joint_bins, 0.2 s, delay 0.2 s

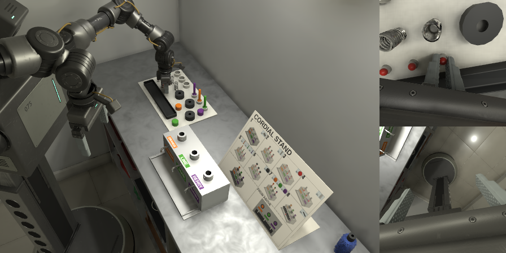R joints 162 17 -125 116 -48 57 -171, 380 -140 510, 0 0 -100, 0 -100 0, 110. L joints 88 81 -125 90 -53 0 114, 345 630 27, 0 0 -100, 25 -97 0, 12. Torso joints 847. Base. Camera 752 -681 1171, -15 68 -72, 98 21 0

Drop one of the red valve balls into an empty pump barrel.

128 128 128 129 128 128 128 255 140 135 135 136 109 126 127 0 128 128 128 128
